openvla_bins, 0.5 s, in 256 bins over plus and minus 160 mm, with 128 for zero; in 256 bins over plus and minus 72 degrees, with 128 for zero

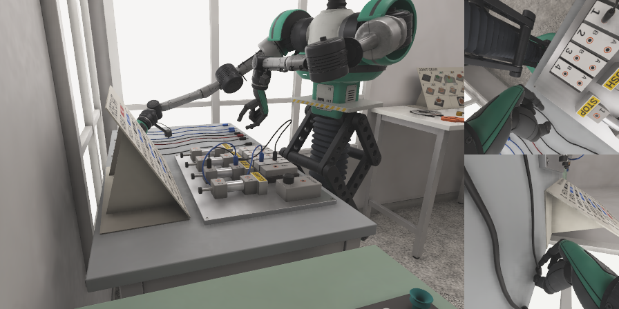R -400 -2 1133, -72 69 -6, 34 28 -90, 9, tips 14 30 124, 15 65 126, 6 43 74, -10 40 66, -21 39 60. L 46 -117 1153, -70 63 33, -71 -63 -32, 15, tips 15 -26 124, 15 -67 125, 7 -43 74, -10 -40 66, -21 -39 59. Base. Camera 365, 0 -95 -31

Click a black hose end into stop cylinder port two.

128 128 128 128 128 128 0 128 133 128 129 122 128 128 128 128 128 128 128 128 128 128 128 128 128 128 128 128 39 128 128 128 128 128 128 128 128 128 128 128 128 128 128 128 128 128 128
